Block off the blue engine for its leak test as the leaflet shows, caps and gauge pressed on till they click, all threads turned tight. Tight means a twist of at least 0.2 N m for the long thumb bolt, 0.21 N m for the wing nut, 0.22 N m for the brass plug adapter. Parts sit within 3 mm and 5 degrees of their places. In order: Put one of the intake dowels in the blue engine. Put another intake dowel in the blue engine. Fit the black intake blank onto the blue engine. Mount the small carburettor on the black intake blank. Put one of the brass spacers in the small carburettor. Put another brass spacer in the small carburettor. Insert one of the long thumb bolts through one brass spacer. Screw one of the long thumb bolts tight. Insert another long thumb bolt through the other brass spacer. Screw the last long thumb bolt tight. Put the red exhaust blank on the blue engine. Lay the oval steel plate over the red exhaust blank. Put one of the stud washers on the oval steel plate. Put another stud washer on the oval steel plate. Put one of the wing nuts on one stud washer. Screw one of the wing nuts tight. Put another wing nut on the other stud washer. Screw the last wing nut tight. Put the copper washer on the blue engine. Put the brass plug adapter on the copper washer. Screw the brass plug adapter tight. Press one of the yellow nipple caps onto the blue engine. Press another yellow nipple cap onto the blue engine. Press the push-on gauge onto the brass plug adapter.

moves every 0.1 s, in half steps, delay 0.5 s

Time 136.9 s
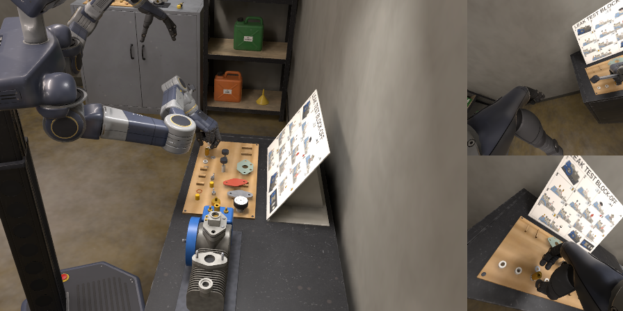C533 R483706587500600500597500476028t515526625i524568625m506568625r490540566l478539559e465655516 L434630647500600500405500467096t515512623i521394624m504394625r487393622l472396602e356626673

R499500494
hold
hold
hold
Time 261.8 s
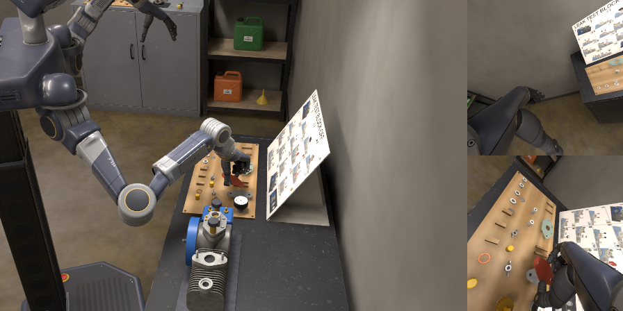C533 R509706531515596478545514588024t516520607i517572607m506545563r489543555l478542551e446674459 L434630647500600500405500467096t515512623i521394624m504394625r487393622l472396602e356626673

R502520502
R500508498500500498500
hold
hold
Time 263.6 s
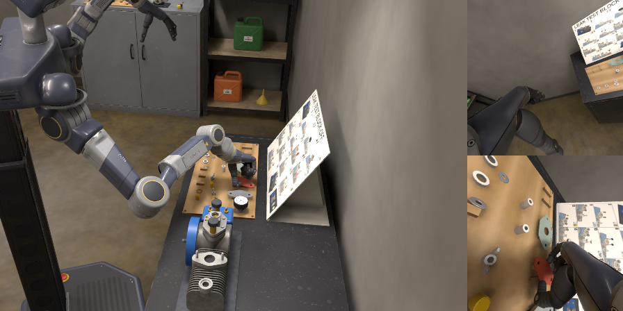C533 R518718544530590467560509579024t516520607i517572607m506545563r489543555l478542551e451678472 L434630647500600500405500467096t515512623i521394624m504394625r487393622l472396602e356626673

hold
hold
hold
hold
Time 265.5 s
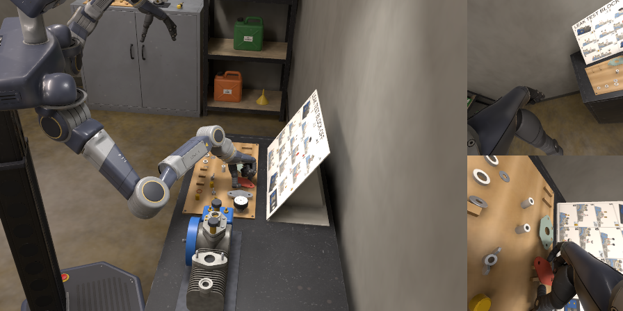C533 R518719544530590467560509579033t514514609i516579609m506544566r490542557l478541552e450679472 L434630647500600500405500467096t515512623i521394624m504394625r487393622l472396602e356626673

R500498498i500503501l500500501
Rr500499501
R500498498r500499501
R498498498
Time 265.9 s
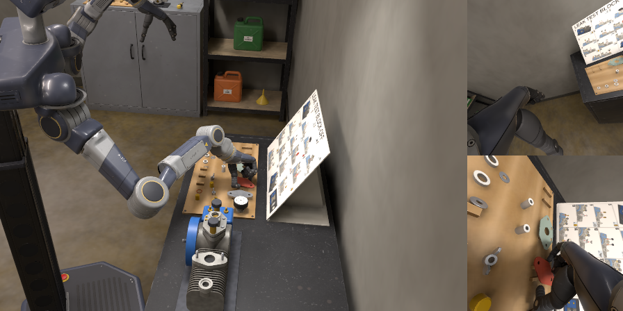C533 R518718544530590467560509579034t515513610i515580611m506543573r490541563l479539558e450679472 L433630647500600500405500467096t515512623i521394624m504394625r487393622l472396602e356626673

hold
hold
R498470498i500499500
R498446498
R498458498i500499499
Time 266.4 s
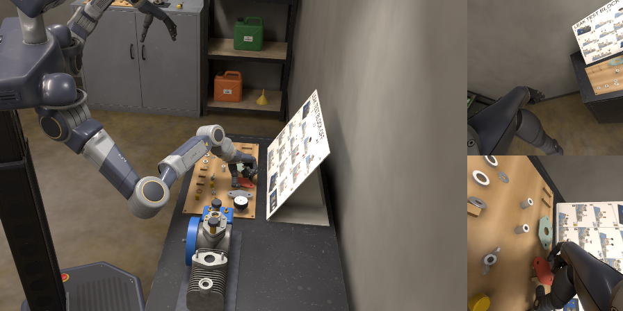C533 R518718544530590467560509579035t515513610i515582612m506543574r490540566l479539559e450678472 L434630647500600500405500467096t515512623i521394624m504394625r487393622l472396602e356626673

Ri500499499
hold
hold
hold
hold
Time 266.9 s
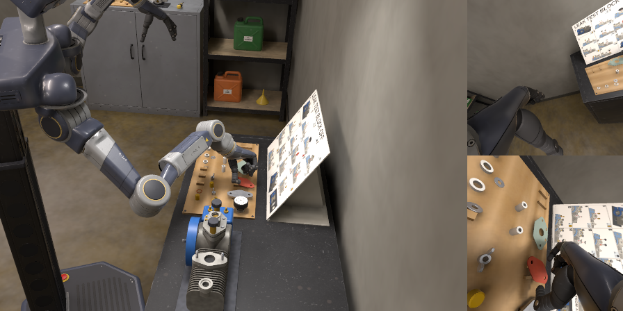C533 R518712544530590467560509579035t515513610i515582612m506543574r490540566l479539559e452676472 L434630647500600500405500467096t515512623i521394624m504394625r487393622l472396602e356626673

R500500498
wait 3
Rt500500501i500501502m500500501
Rt501496507i501506508m499501512
Rt501488512i503516513m498514535
Rt501480511i505520510m499537546
Rt498481505i507515504m501557536
Rt501488501i506507501m502542517
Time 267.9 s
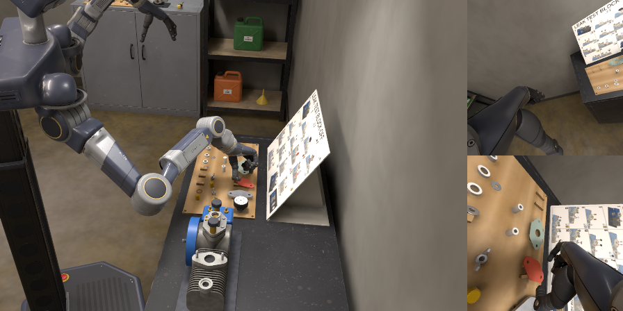C533 R518711544530590467560509579035t515513610i515581611m506543574r490540566l479539559e452676472 L434630647500600500405500467096t515512623i521394624m504394625r487393622l472396602e356626673

Rt499495500i504503500m501526502
Rm500512499
Rm500507499
hold
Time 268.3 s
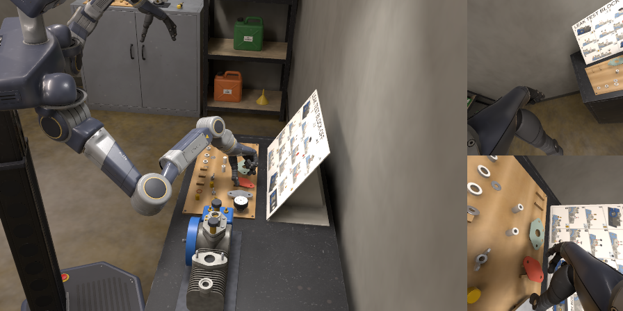C533 R518711544530590467560509579073t516496623i519601624m504567618r490540566l479539559e452676472 L434630647500600500405500467096t515512623i521394624m504394625r487393622l472396602e356626673

R500496498502508502500t500501500i500499500m500499500
R500494500505522505500t500505501i499497501m500497500r500500499l500500499
R500494500508532507500t500504501i500496501r500500501l501500500
R500494500507536505500m500497500
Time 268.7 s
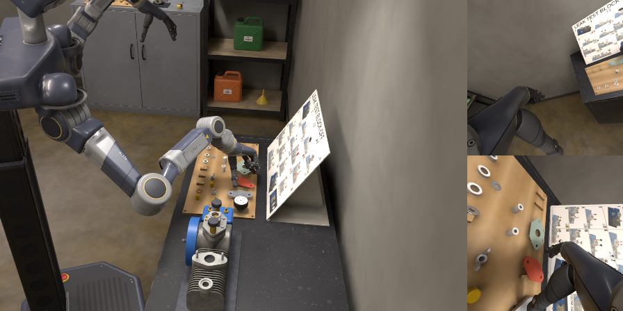C533 R518711544530590467560509579096t515488623i524606624m506605626r490540566l479539559e452676472 L434630647500600500405500467096t515512623i521394624m504394625r487393622l472396602e356626673

R500494500509536504500r500500501l500500501e511496520
R500494498509536504500
R500494498509536504500
R498496500509536502500
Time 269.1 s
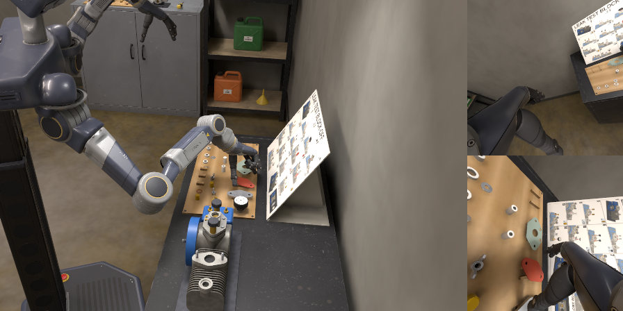C533 R518710544524591467568509573096t515491624i524604625m506604625r490540565l478539559e453676473 L434630647500600500405500467096t515512623i521394624m504394625r487393622l472396602e356626673

R500498498509536502500
R500498498511534502500
R500498498510534500500
R500498498510536500500
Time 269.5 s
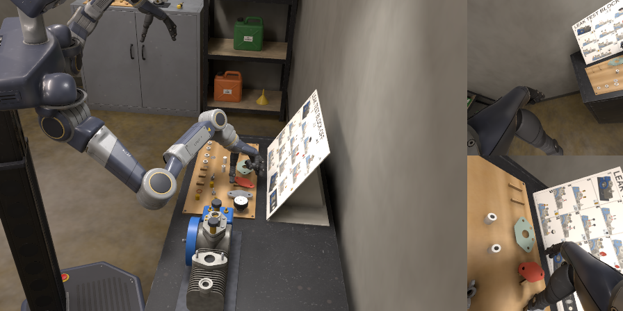C533 R518709544512594468585507552094t515493624i524601625m506602625r490540567l479539560e455676478 L434630647500600500405500467096t515512623i521394624m504394625r487393622l472396602e356626673

R498498498510536500500
R497498497510536500500e506498517
R497500497508534498500
R500498498507534496500
